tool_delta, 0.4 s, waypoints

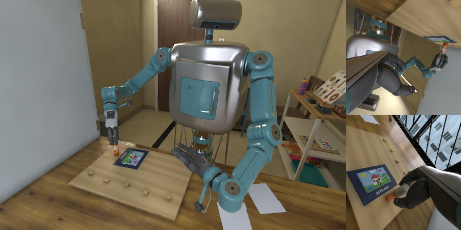R -257 443 727, 2 100 -1, 14 -1 -99, 37, tips 15 21 124, 24 73 125, 7 73 125. L 27 359 530, -84 -41 36, -23 -33 -92, 54, tips 15 -12 124, 24 -81 125, 7 -82 125. Base. Camera 1299, 1 39 92, 100 -3 0

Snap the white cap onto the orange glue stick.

R498503460501498500501t500500500i500500500m500500500 L500500500500500500501t500500500i500500500m500500500 B500500500
